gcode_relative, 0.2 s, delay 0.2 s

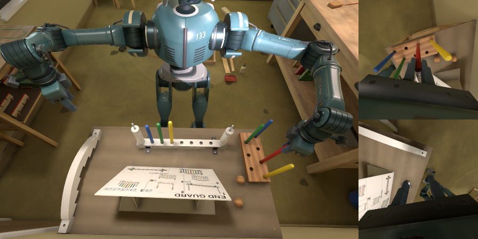R 387 -413 330, -1 0 -100, -87 -50 1, 48. L 511 387 234, 0 0 -100, 87 -50 0, 15. Base. Camera 726 -16 807, -50 0 -87, -2 100 1

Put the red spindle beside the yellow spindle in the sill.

T2 G91 G1 X-3.4 Y-15.2 Z27.2 A0.0 B0.0 C0.0 S0.0
